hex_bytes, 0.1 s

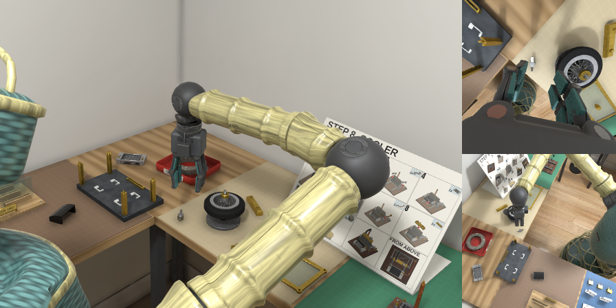R -73 696 1153, 1 100 0, 97 -1 -24, 52. Camera 820, 3 47 88, 100 -6 0

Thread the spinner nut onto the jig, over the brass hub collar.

7F87C38D080680475489F
